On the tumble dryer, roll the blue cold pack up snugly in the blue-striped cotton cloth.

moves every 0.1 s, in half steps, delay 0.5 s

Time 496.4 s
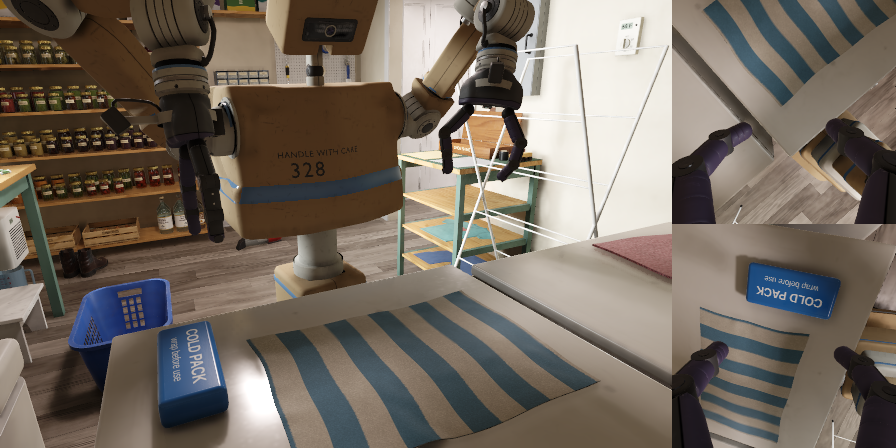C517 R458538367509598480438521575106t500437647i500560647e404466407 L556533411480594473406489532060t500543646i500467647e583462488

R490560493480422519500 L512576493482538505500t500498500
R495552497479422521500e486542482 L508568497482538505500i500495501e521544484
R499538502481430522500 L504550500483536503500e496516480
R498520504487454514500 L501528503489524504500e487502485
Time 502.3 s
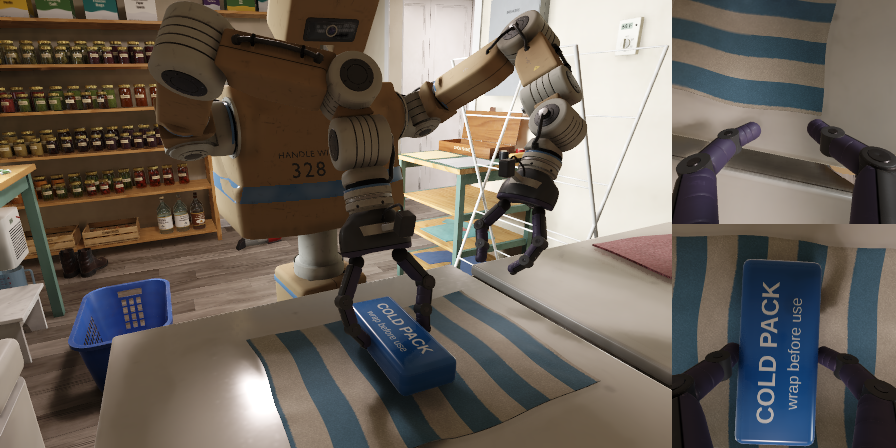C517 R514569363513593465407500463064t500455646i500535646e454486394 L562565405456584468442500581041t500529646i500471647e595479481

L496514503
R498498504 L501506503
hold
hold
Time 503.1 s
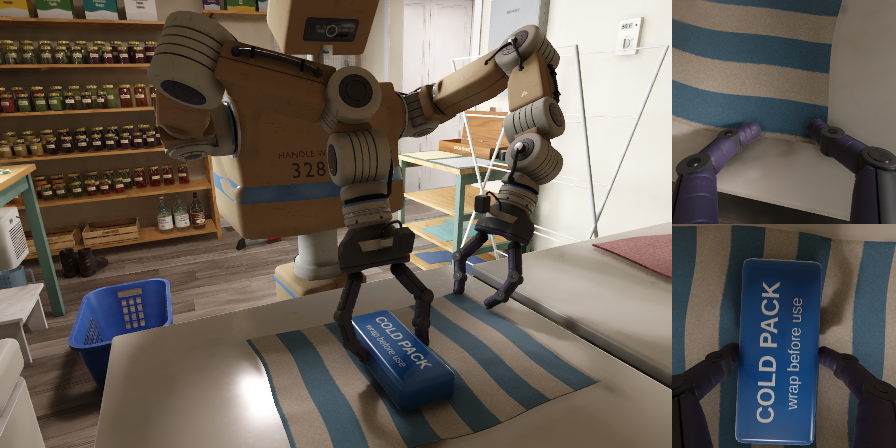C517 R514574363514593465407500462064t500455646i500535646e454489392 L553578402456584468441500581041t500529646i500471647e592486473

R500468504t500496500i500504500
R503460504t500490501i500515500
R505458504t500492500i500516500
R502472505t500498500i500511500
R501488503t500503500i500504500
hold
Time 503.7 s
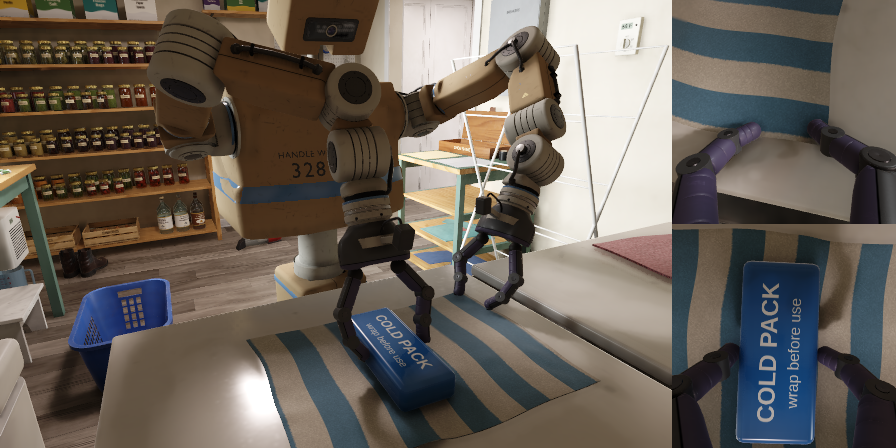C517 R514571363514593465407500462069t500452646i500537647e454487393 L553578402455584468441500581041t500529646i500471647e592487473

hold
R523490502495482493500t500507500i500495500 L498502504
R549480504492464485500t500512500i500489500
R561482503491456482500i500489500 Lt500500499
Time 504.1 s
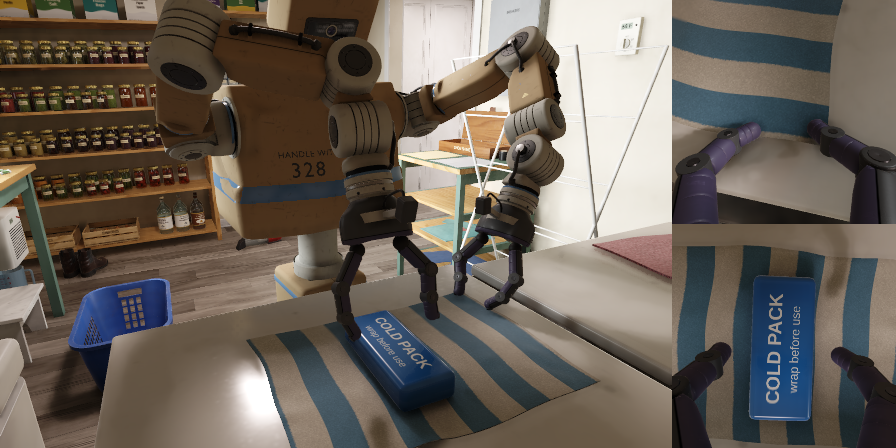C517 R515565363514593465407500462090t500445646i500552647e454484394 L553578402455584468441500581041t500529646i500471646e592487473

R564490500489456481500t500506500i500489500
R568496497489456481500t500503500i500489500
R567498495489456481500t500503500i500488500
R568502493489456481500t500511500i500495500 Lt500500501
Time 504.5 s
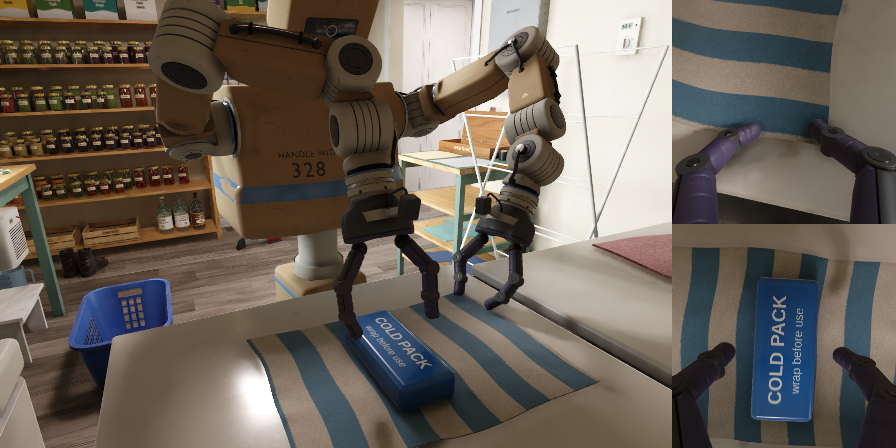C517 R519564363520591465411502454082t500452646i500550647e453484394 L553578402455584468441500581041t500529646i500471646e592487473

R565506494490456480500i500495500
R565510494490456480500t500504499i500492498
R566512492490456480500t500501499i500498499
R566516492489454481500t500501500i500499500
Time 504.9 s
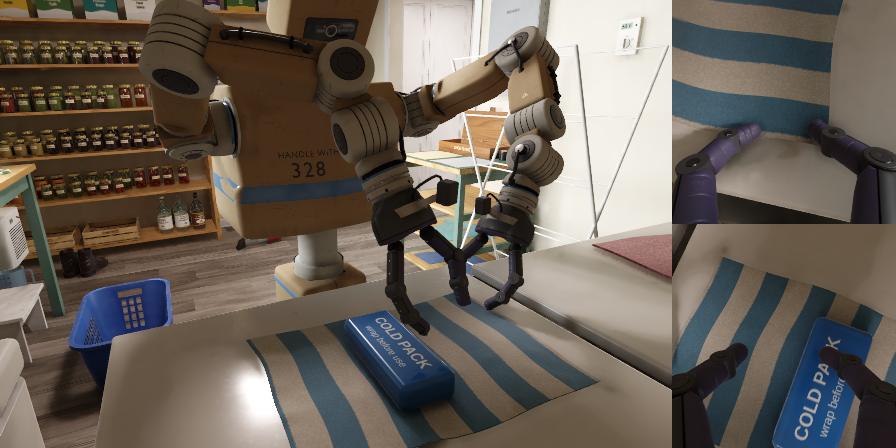C517 R533562363542585468431507428059t500460646i500536647e452487392 L553578402456584468441500581041t500529645i500471646e592487473

R563520493489456481500
R559528493490456480500 Lt500501500
R554536493490456480500t500501500 Li500501501
R537538493491460482500
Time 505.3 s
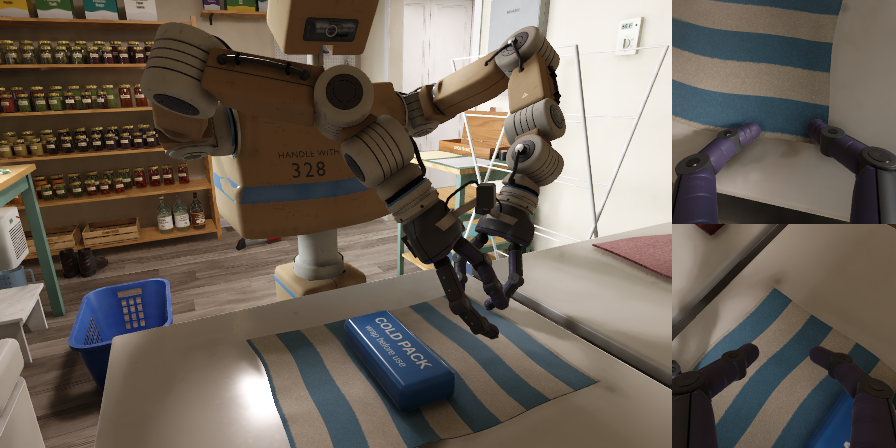C517 R546563361559578477454509412043t500470646i500529647e453493390 L553578402456584468441500581041t500529646i500471646e592487473

R520536496492464485500
R508534502493472488500
R502532505
R497522505497498496500
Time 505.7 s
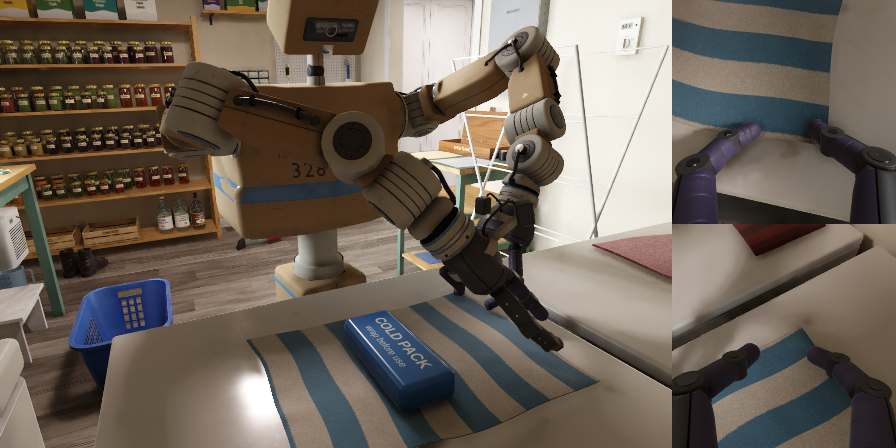C517 R562569360574567496490505401041t500470646i500528647e463509391 L553578402456584468441500581041t500529646i500471646e592487473

R493510505 Li500499500
hold
hold
Rt500499501
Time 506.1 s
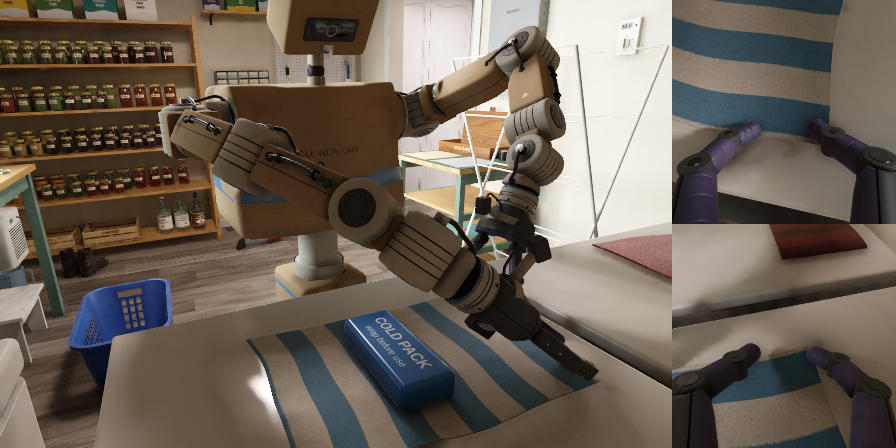C517 R567576359579560511513500401041t500471646i500528647e471523397 L553578402456584468441500581041t500529646i500472647e592487473

R494504504t500504501i500495500 L499502502t500495500i500505500
R493502505 L499500497
R489502508t500505500i500495500 L500500496t500495500
R488502507t500506500i500495500 L499500493t500495500i500505500
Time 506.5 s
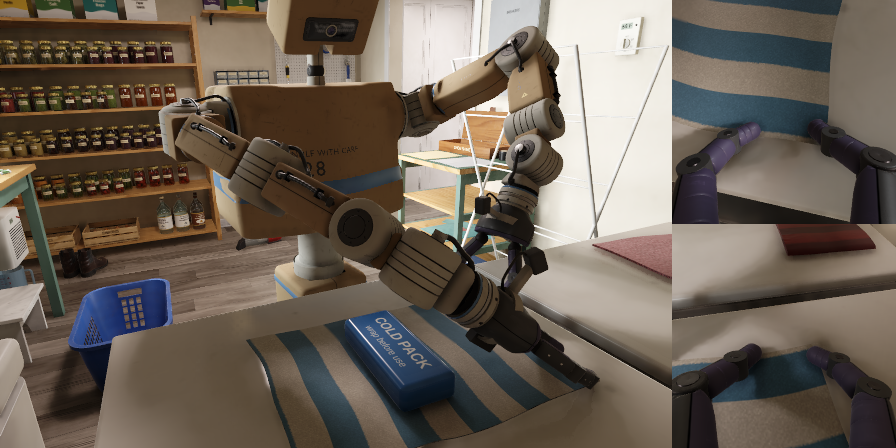C517 R568578359580558512515499401040t500472646i500528647e474528400 L553578402456584468441500581042t500529646i500471647e592487473

R487502509t500506500i500495500 L499500493t500495500i500505500
R487502509t500506500i500495500 L499500493t500495500i500505500
R485502508t500506500i500495500 L499500493t500495500i500504500
R486502506t500506500i500495500 L499500493t500495500i500504500
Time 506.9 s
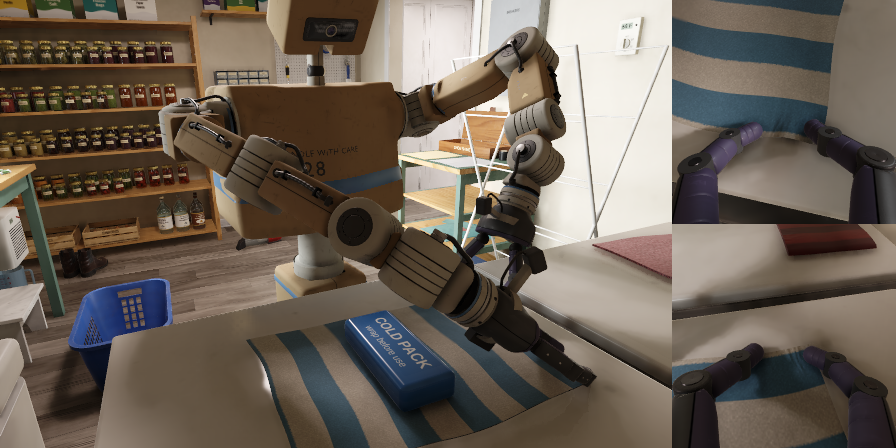C517 R567578360580558512515499401032t500475646i500524647e471525397 L553578401456584468441500581034t500525646i500474646e592487473

R488502507t500505500i500495500 L499500493t500495500i500504500
R488502507t500506500i500495500e499490497 L499500493t500495500i500504501
R488502507t500506500i500495500 L502500492t500494500i500504501
R488502507t500506500i500495500 L502500492t500494500i500505500
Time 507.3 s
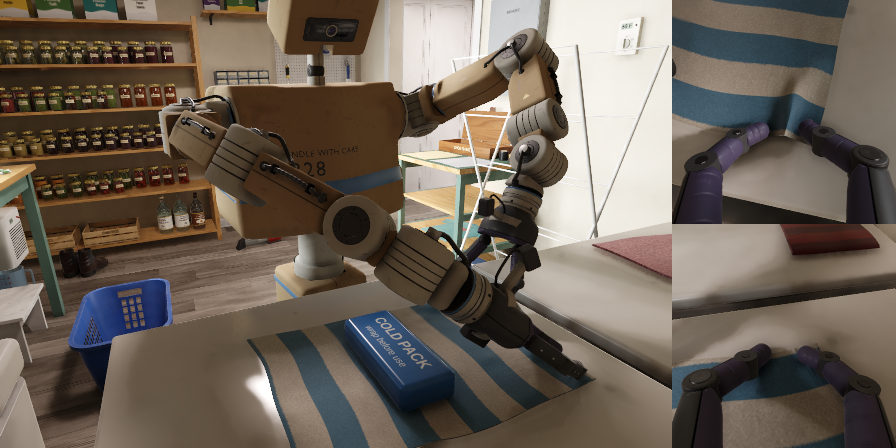C517 R566578362580558511515499401019t500483646i500518647e467522394 L553578400455584469441499581023t500520646i500480646e591488472

R488502506t500506500i500494500 L500500496t500494500i500505500
Rt500506500i500494500 L499500497t500494500i500505500
R493502501t500506499i500494499 Lt500494500i500505500
Rt500506499i500492499 Lt500494500i500506500
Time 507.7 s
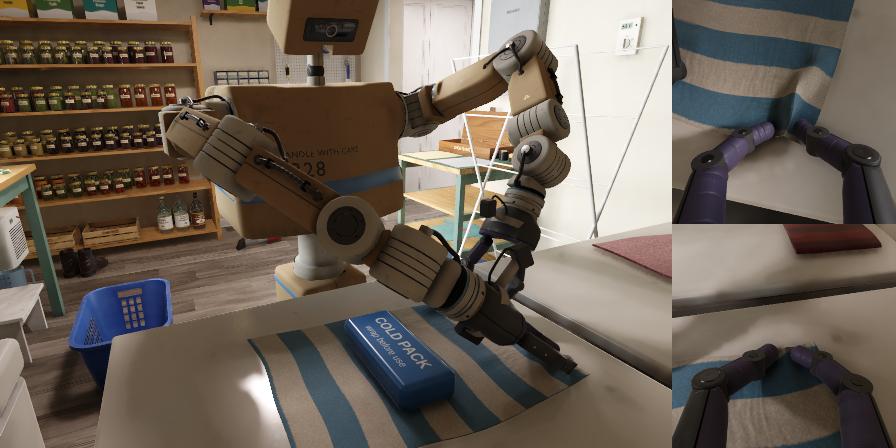C517 R565578363580558511515499401006t500490646i500513647e465518392 L553578398455584469441499581012t500514646i500485647e591489471

Rt500513494i500482492 Lt500493499i500507499
Rt500524486i500466479 Lt500493499i500508499
Rt500533477i500454465 Lt500486493i500519491
Lt500474485i500534479
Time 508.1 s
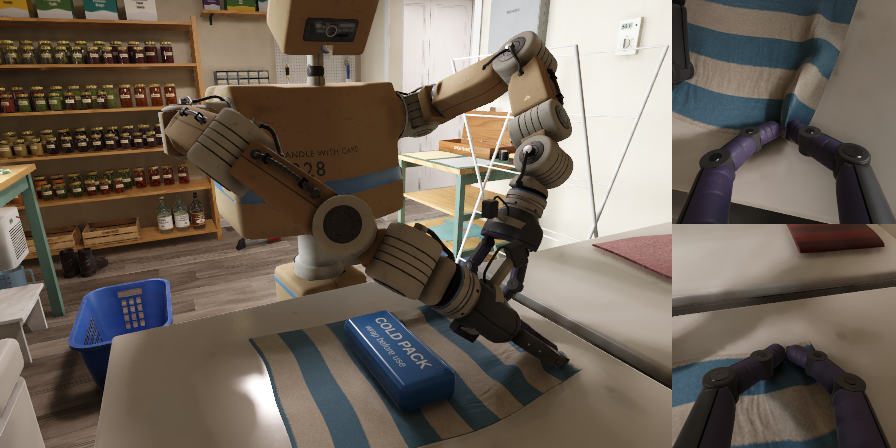C517 R564578364580558511515499401000t500493647i500510648e464517392 L553578397455584469441499581002t500508647i500490647e590489470

Lt500465476i500546464
Li500546465
Ri500455466 Lt500466477
hold
Rt500531479
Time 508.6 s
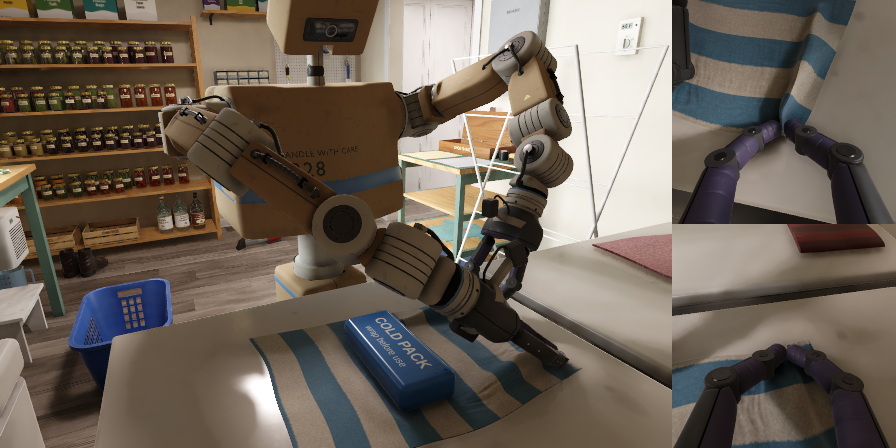C517 R564578364580558511515499401000t500495647i500509648e464517392 L553578397455584469441499581000t500507648i500491648e590489470

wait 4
Ri500458468
hold
R496494500
R494484499502502501500
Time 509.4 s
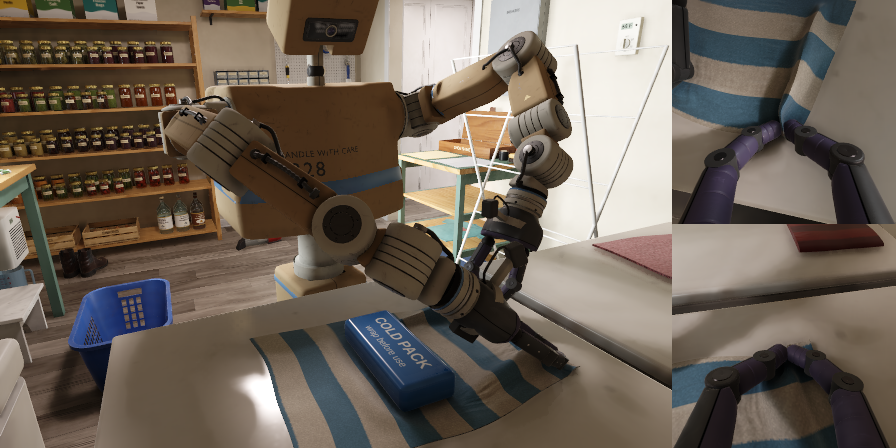C517 R564578363580559511515498401000t500497646i500508647e464517392 L553578397455584468441499581000t500507648i500491648e590489470

R492474498
R489468499502500501500t500526483i500460471
R489474499t500528480i500457467
hold
Rt500515491i500472484
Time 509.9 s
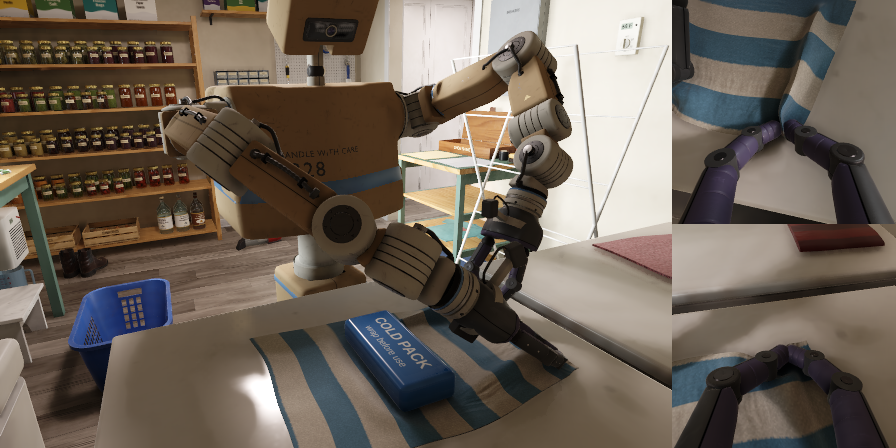C517 R564578364580559511515499401000t500498645i500507647e464517392 L553578397455584468441499581000t500507648i500491648e590489470

Ri500471483
Rt500516490
Rt500514491i500474485
Rt500511493i500479488
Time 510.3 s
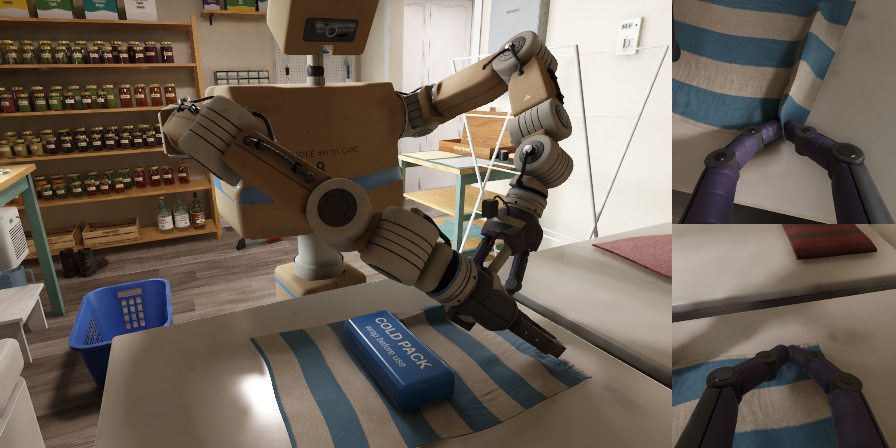C517 R562573363580559512515500401000t500498645i500507647e462513391 L553578397455584468441499581000t500507648i500491648e590489470

R498496504t500508495i500483491
Rt500502498i500492496
Rt500500499i500496498
Ri500497498
hold
R498498504t500501499i500497498
R499500502t500493500i500505500
R500502500t500480501i500519501
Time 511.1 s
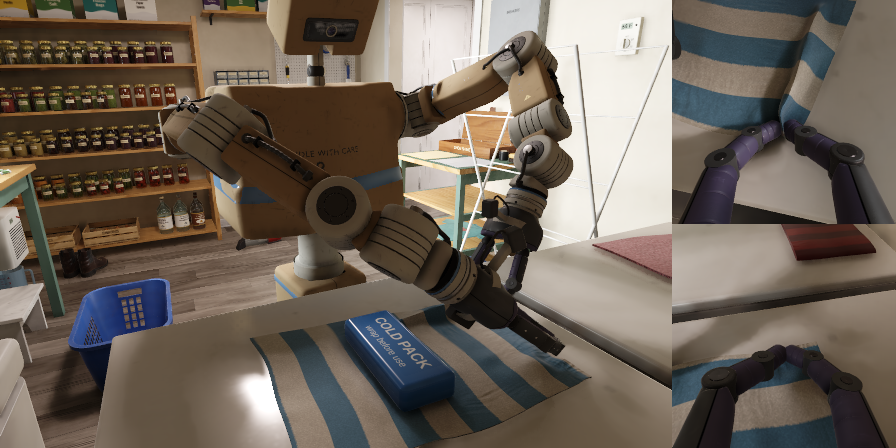C517 R562573363580559512515500401000t500494645i500507647e462513391 L553578397455584468441499581000t500507648i500491648e590489470

R500502500t500474501i500525501
R502500501498500499500
R502500501t500491500
R501502498t500498500
R501502498t500501500
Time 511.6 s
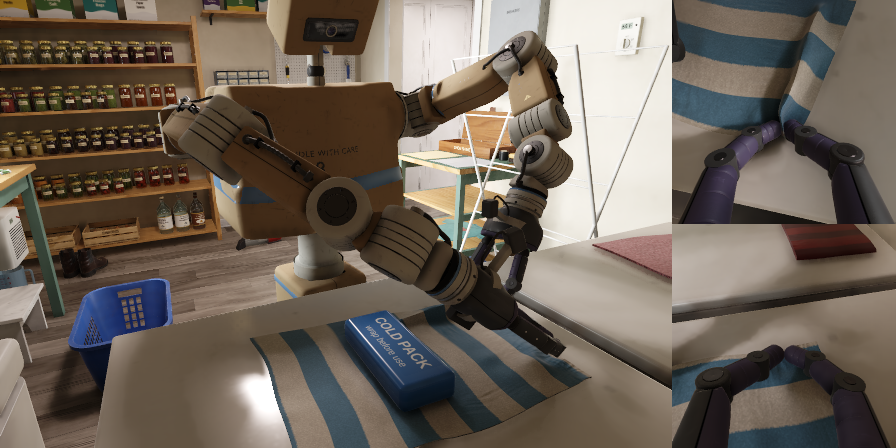C517 R562574363580559512515500401004t500489645i500509646e462513391 L553578397455584468441499581000t500507648i500491648e590489470

R500504500i500500499
R499510502
R498516504i500499500
R498516504t500501500i500499500
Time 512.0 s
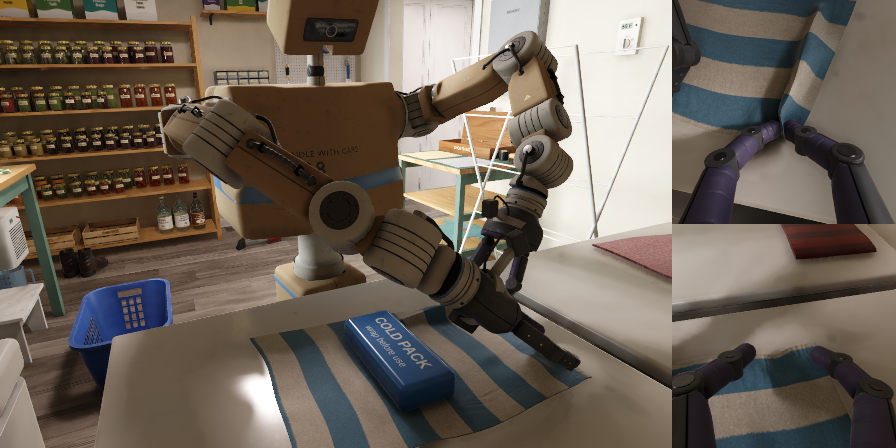C517 R563575362580559512515499401049t500466646i500532647e464515391 L553578397455584468441499581000t500507648i500491648e590489470

R496510503
hold
hold
R493502505t500505500i500495500
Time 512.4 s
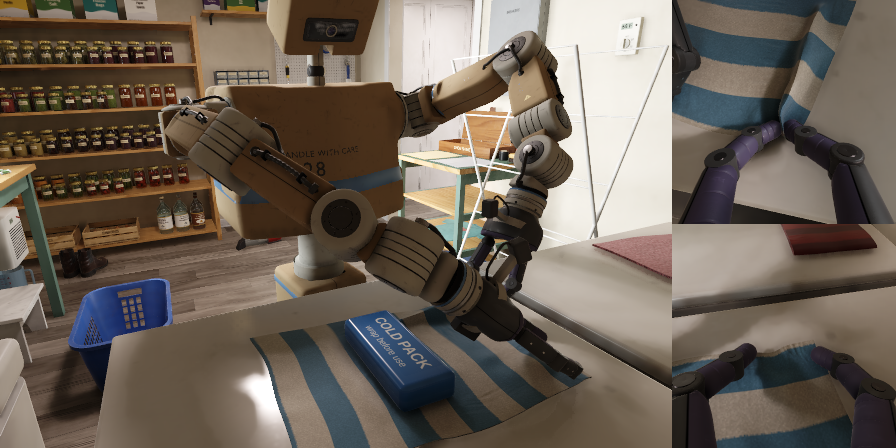C517 R564578361580559512515500401048t500468646i500532647e465518392 L553578397455584468441499581000t500507648i500491648e590489470

R491502509
R490500511t500505500i500495500
R489500510t500505500i500495500
R489502510t500505500i500495500
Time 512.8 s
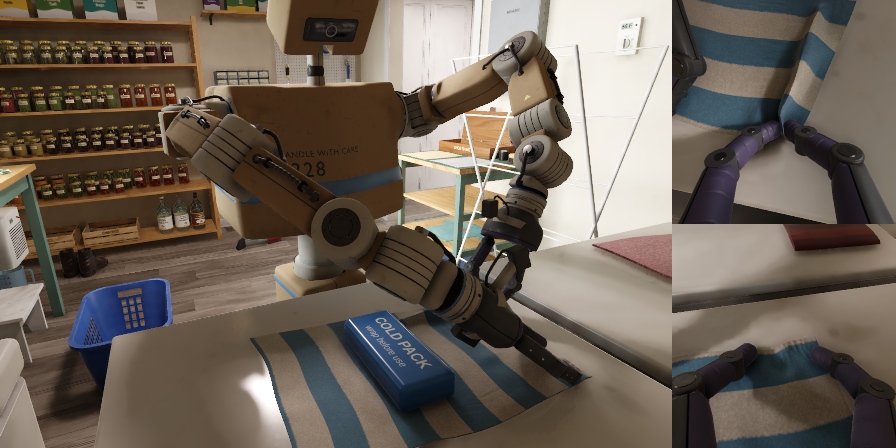C517 R564578362580559512515500401047t500468646i500531647e465519392 L553578397455584468441499581000t500507648i500491648e590489470

R489502510t500505500i500495500
R490502511t500505500i500495500
R490500511t500504500i500495500
R489500508t500504500i500495500
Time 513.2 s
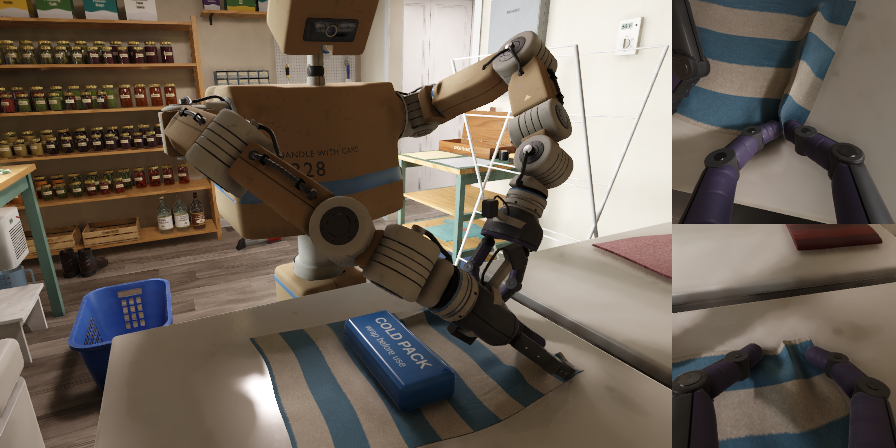C517 R563578363580559512515500401035t500474646i500526647e463517391 L553578397455584468441499581000t500507648i500491648e590489470

R489500508t500504500i500495500
R490500511t500504501i500495500
R490500511t500504501i500495500
Rt500504500i500495500
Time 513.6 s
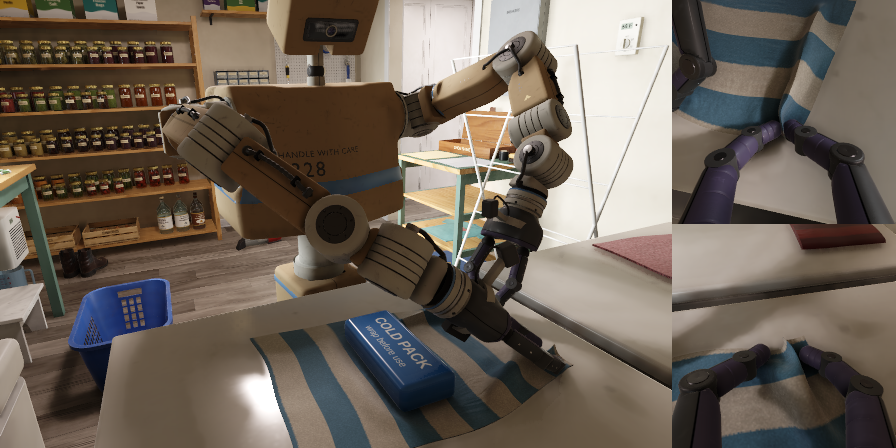C517 R562578365580558511515499401024t500480646i500521647e462515390 L553578397455584468441499581000t500507648i500491648e590489470

Rt500505500i500494500
Rt500505500i500494500
Rt500505500i500494500
Rt500506500i500494500
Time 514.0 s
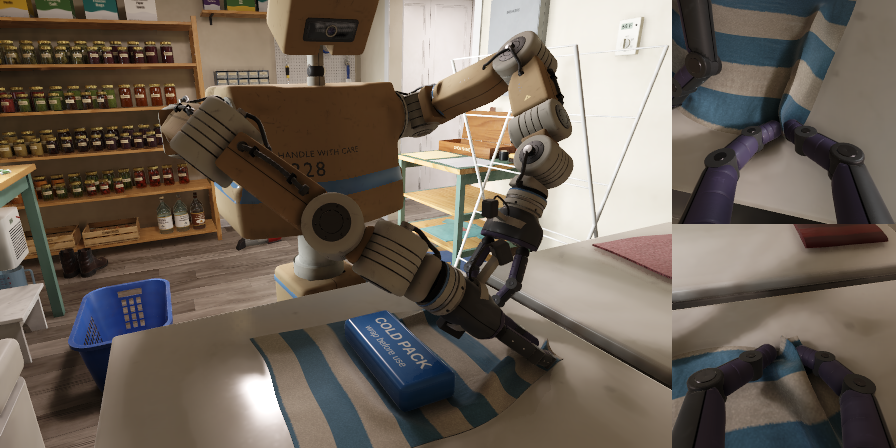C517 R560578366580559511515499401011t500487646i500515647e460513389 L553578397455584468441499581000t500507648i500491648e590489470

Rt500506499i500493499
Rt500508499i500492499
Rt500509496i500488495
R497502501t500521489i500471483 L499500502
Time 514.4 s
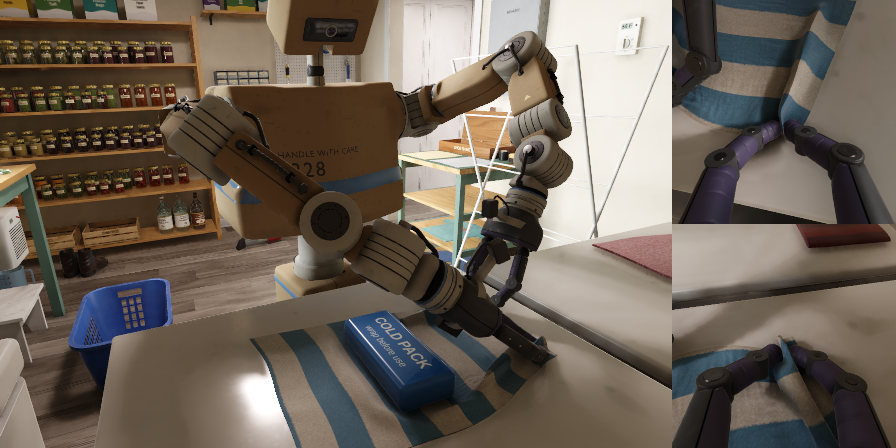C517 R560578367580559512515499401002t500491647i500509647e459513389 L553578397455584468441499581000t500507648i500491648e590489470

R496494500t500532480i500457469 L497492501
R489480499t500535477i500454464 L494478499498498499500
R480450495501506503500t500532479i500457468 L480450495495496502500t500468479i500543469
R467428491501510503500t500527485i500463477 L465430490493494505500t500473484i500536477
R453424486501510503500t500521489i500471484 L448428484491492509500t500479489i500528485
R441436480500510504500t500519490i500474486 L435438478491492509500t500481490i500526486
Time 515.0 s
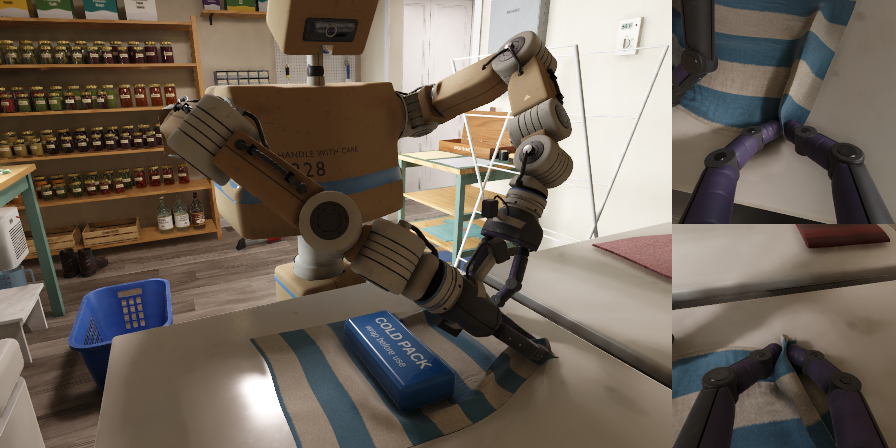C517 R560578367580559512515500401000t500492648i500508648e459512389 L553578397455584469441499581000t500507648i500491648e590489470

R433452474500510504500t500522488i500469482 L429454472491492509500
R426462469500510504500t500521489i500471484 L423464467491492509500
R424476470500510504500t500524487i500467480 L420478468491492509500
R422484469500510504500t500523488i500469482 L418488467491492509500
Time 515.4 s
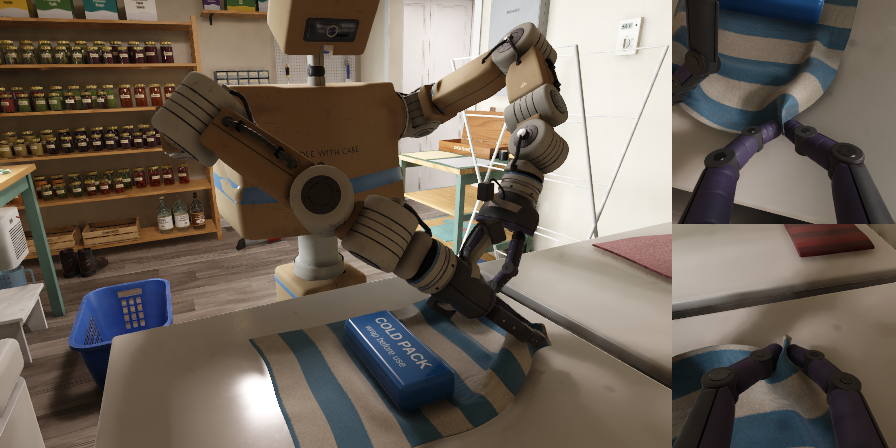C517 R556570365580560509511500401000t500492648i500508648e455504388 L550569395455582465439501579000t500507648i500491648e589484472

R420494468500510504500t500519491i500473486e435504493 L415498468490492511500t500479489i500529485
R419504470500508504500 L416506466490492511500
R421514471500510504500 L420514468490492511500t500476487i500533481
R424522470500510504500t500520490 L421524471489490508500t500473484i500536477
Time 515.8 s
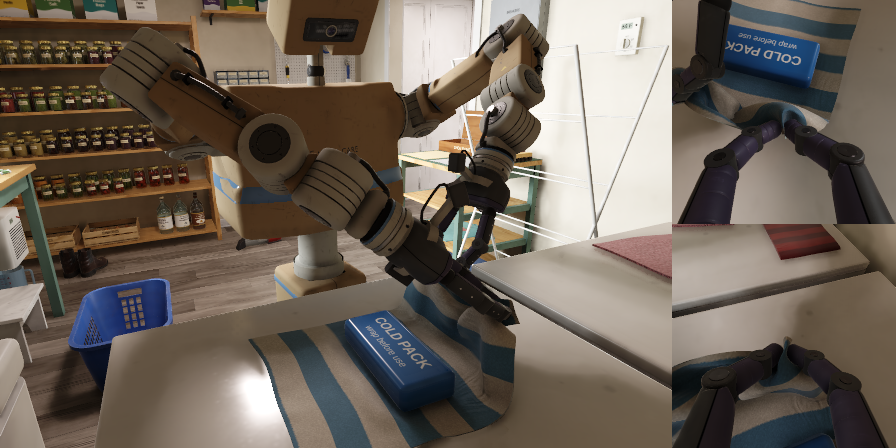C517 R542559359578562502503500400000t500492648i500508648e442493387 L535559388452577457434501575000t500507648i500490648e585482470

R429532472500510504500e454530493 L424534472489490508500t500471482i500540473
R435538478500510504500e461532494 L431540473490492511500t500468480i500543470
R449538482500510504500 L445540480490492511500t500466477i500546465
R466530488500510504500 L465532490491492509500
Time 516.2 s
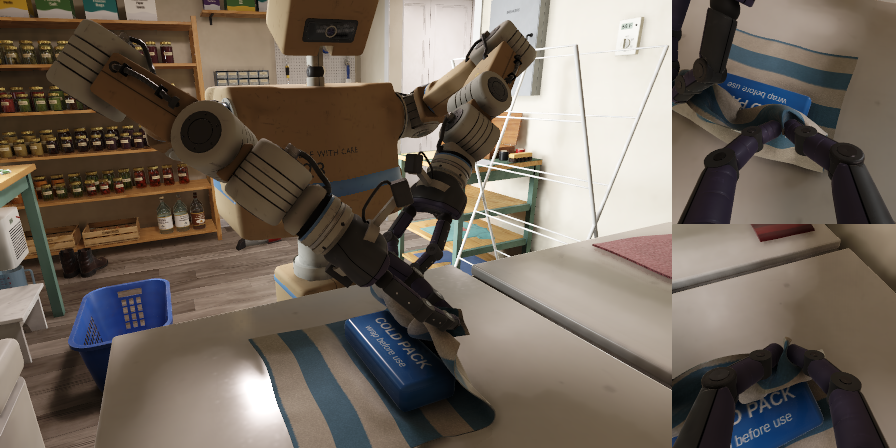C517 R525558352577564497496500400000t500492648i500508649e427491386 L517558381450570450430501572000t500507648i500490648e576486464

R484514497 L486516498493494505500t500468480i500544469
L496504503t500474485i500537477
Lt500480490i500529485
Lt500481490i500526486
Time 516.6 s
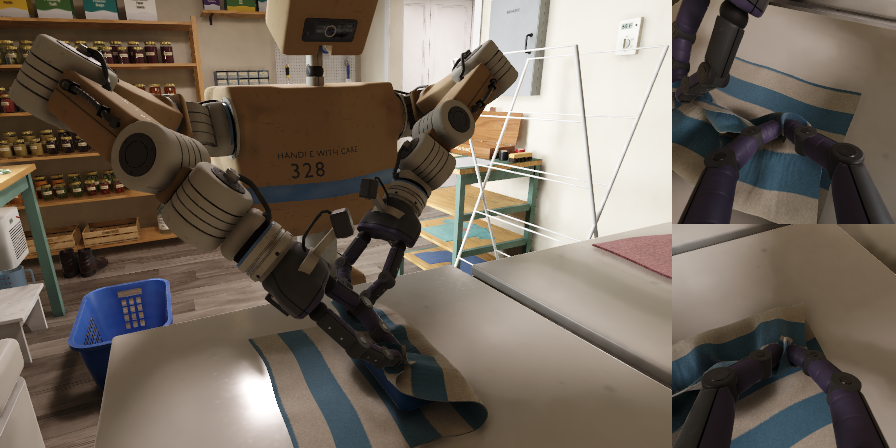C517 R508566344574566490487500401000t500492648i500508649e415496386 L499566373448563442425500566000t500506648i500490648e564498455

R501498503500502500500i500474486
R501494503t500507496i500486493 L501496503t500487493i500520490
R498490504t500475503i500521502 L501490503t500501497i500505496
R498476504t500449501i500551500 L499476502t500513498i500492498
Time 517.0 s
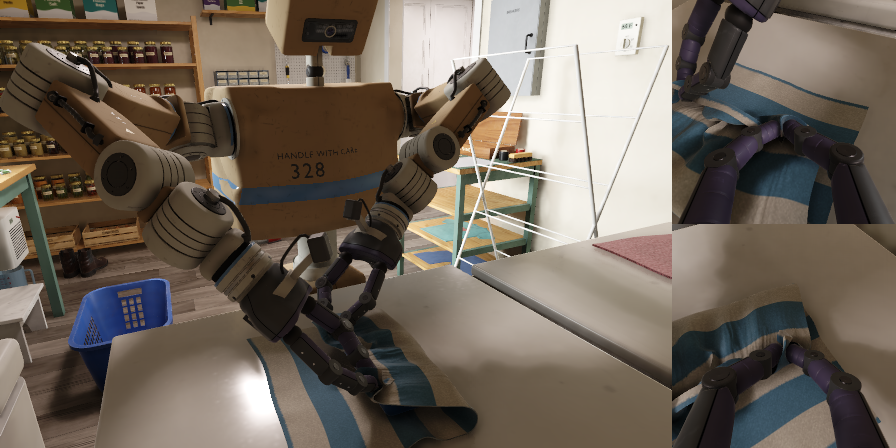C517 R505569343573567488484500401000t500492648i500508649e414497386 L496570372448559438423500564000t500506647i500490648e564501455

R497458501t500452500i500556499 L496460503t500514499i500488499
R499452506502512505500t500466495e495482506 L505452507505490509500t500512500i500487500
R505460513504528511500e504478506 L523458513510478520500t500505500i500493500
R511468523506538514500e519468507 L538468518513472528500t500501500i500498500
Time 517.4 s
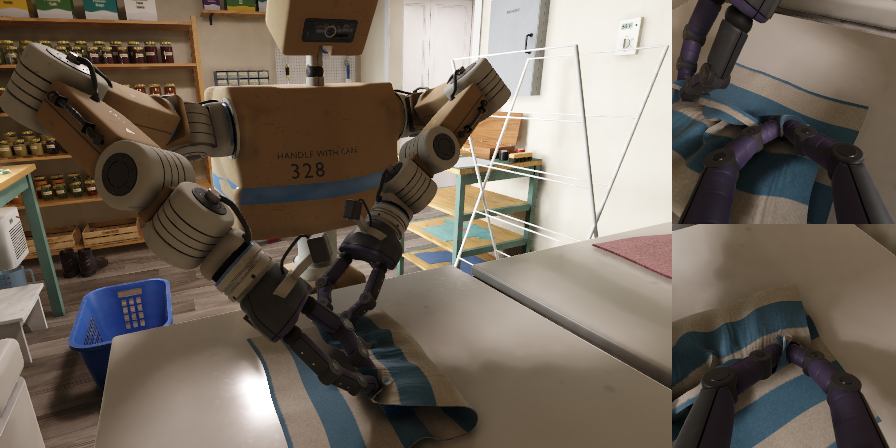C517 R505569343573567487483500401000t500491648i500508648e414496386 L496569371448559438423500564000t500507647i500490648e564501455

R516478530507540517500e535466506 L547480523512470530500
R517486535507540517500t500501500e546474502 L550490524513470528500
R516494536506540516500e556476503 L549494524513470528500
R516498536506540516500 L549496524513470528500e548506521
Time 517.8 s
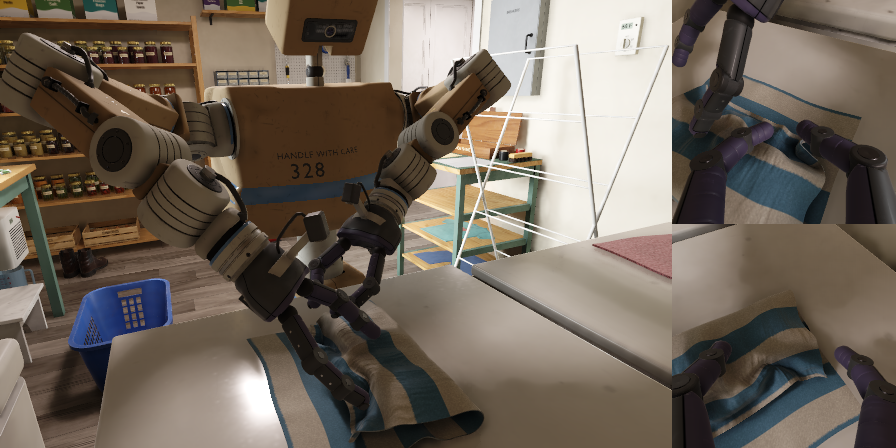C517 R504562343571569484477501403108t500437647i500561648e412492387 L496562372449558436420495560025t500522646i500480646e567496456

R517502537506540516500 L549498524513470528500
R518504536507538517500 L549500524513470528500
R518504536508538515500 L548502525513472528500
R517504535506540514500 L549502524513472528500
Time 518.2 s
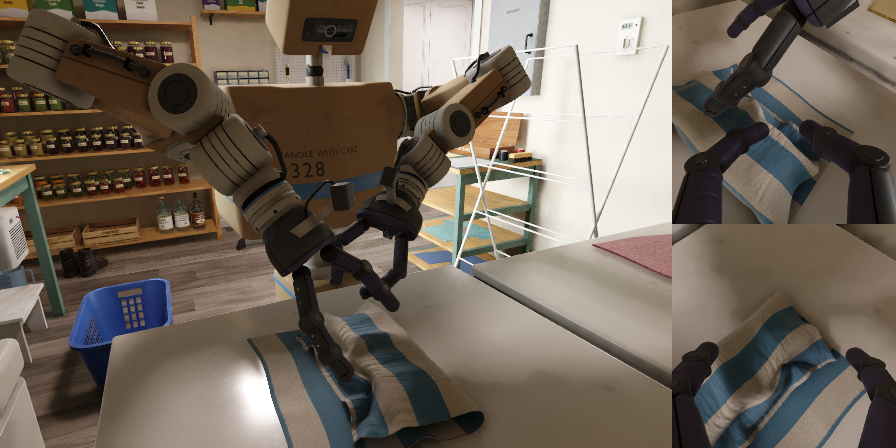C517 R507559348558576471453502412114t500434646i500564647e417487388 L505559375451554431413475542026t500522646i500479646e576496459

R517508535506540516500 L549502524513470528500
R517508530506540516500 L549504524513470528500
R514506527506538514500 L549504524513470528500
R507502517506526512500 L543504521513470528500
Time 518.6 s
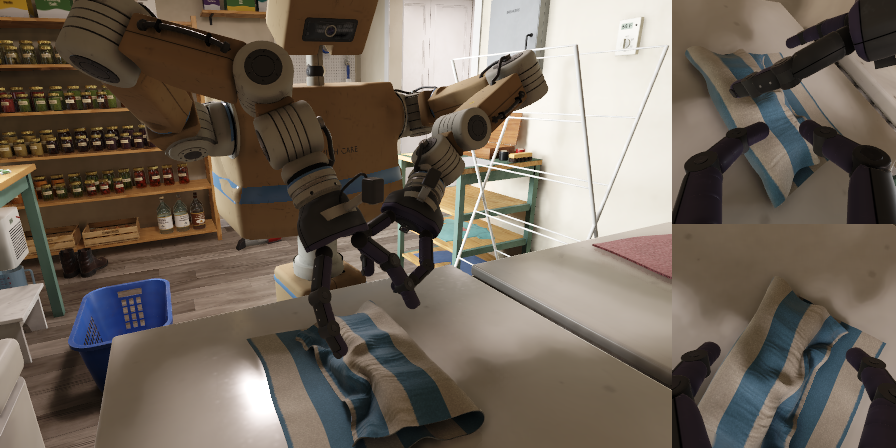C517 R510560355538584460430498429113t500435646i500564647e433481391 L515558380456551426414453519026t500522646i500479646e586498464

R501500507502512505500 L534502517512470526500
L520502510509480518500
hold
hold
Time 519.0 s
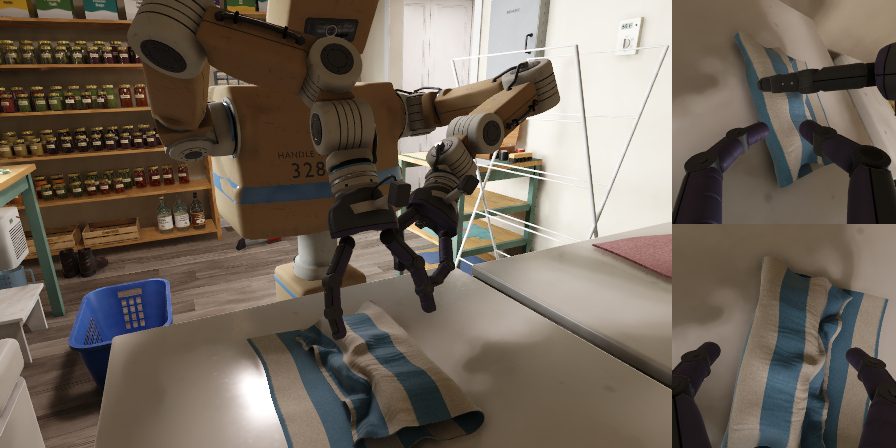C517 R513562362514589457411492455113t500435646i500564647e456479398 L528560385463550422426433493026t500522646i500479646e597502471

hold
hold
hold
hold
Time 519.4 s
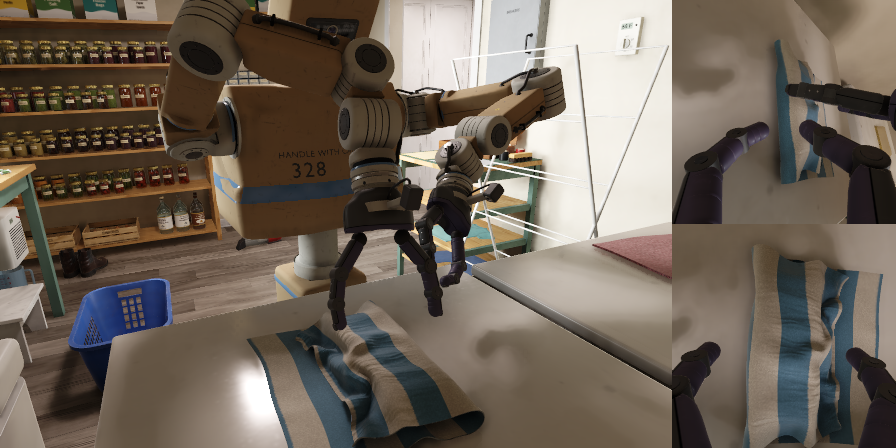C517 R514563363507590457408489463113t500435646i500564647e459480400 L534561387469550419440424476026t500522646i500479646e600504474

L496496503
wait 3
R497514501500502500500t500509500i500491500
R496534500500504500500t500512500i500489500
R496544500500504500500i500489500
R497538501500504500500t500506500i500489500
R497528501t500504500i500489500
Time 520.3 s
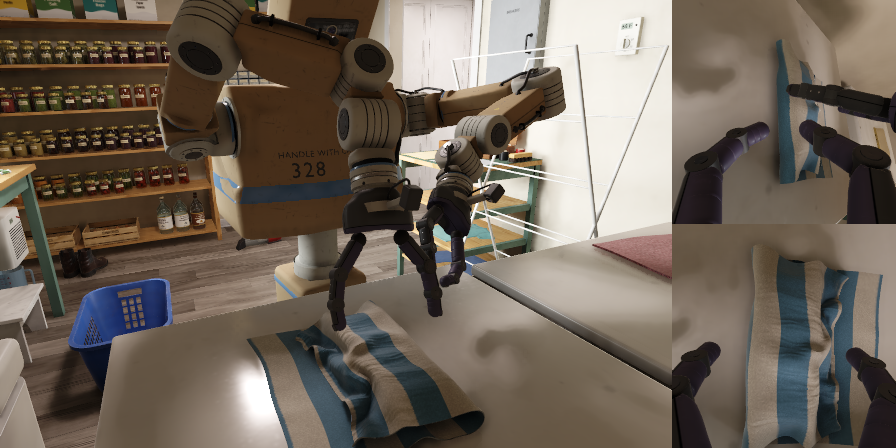C517 R514563363507590457408489463113t500435646i500564647e459480399 L534561388469550419440424476026t500522646i500479646e600504474

R497516501t500505500i500489500
Rt500507500i500489500
R498500504t500508500i500488500
Rt500508500i500488500
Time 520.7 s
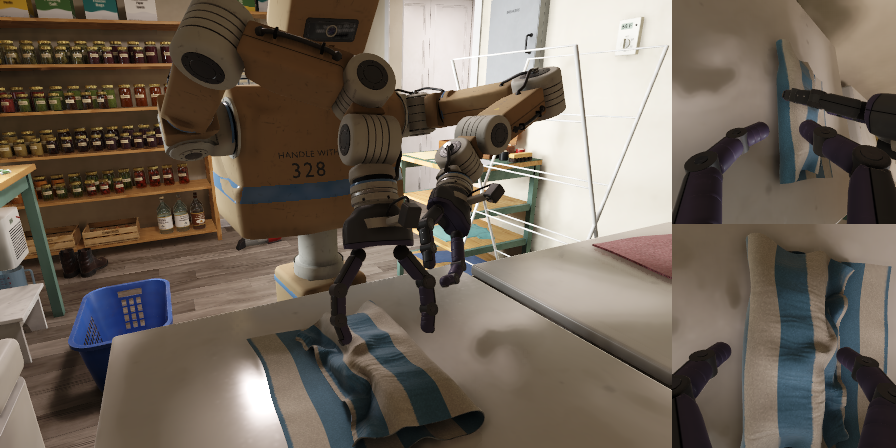C517 R513570362506590457407489465091t500446646i500553647e461485398 L534561387469550419440424476026t500522646i500479646e600504474

Rt500508500i500499500
R499498502t500499500
Rt500504499i500488498
Rt500511499i500477496
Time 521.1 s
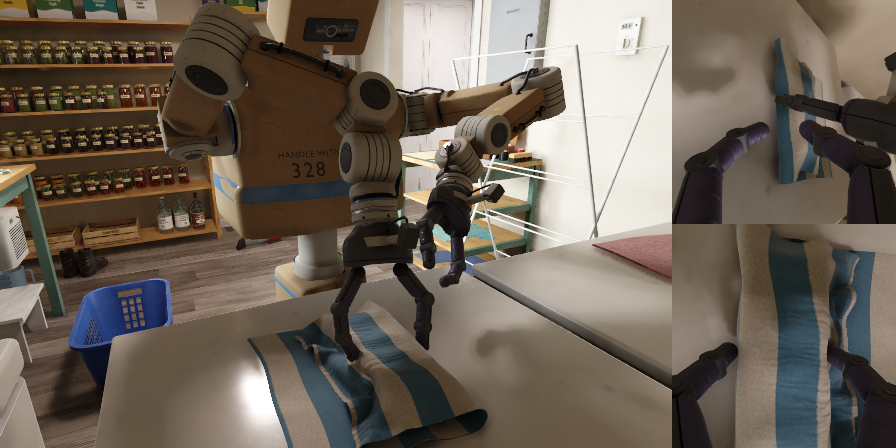C517 R513573362505590457407489466076t500452646i500544647e461486397 L534561388469550419440424476026t500522646i500479646e600504474

Rt500517498i500471494
R499498502501500498500t500518498i500471494 L497498501t500505500i500494500
R497494501504500487500 L489498495t500517500i500483500
R497488501509500473500 L478498490
R494486499513500464500 L471498486500502500500i500489500e478498481
